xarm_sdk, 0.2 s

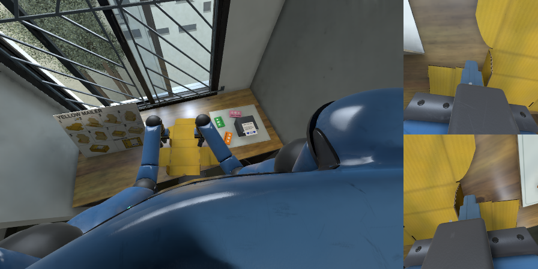R 437 -138 51, 0 0 -100, -29 -96 0, 0. L 506 94 50, 0 -1 -100, -28 -96 1, 0. Base. Camera 87 -19 864, 43 -14 -89, -31 -95 0
right.set_servo_cartesian([436.8, -138.0, 50.8, -179.8, -0.1, -16.7])
right.set_gripper_position(0)
left.set_servo_cartesian([506.0, 93.7, 49.8, 179.7, -0.1, -16.5])
left.set_gripper_position(0)
base.move(0.0, 0.0, 0.0)

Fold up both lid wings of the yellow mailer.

right.set_servo_cartesian([461.2, -170.1, 38.5, -180.0, 0.0, -16.7])
left.set_servo_cartesian([544.6, 108.4, 38.5, 179.9, -0.1, -16.6])
left.set_gripper_position(3)
base.move(-0.2, -0.1, 0.0)
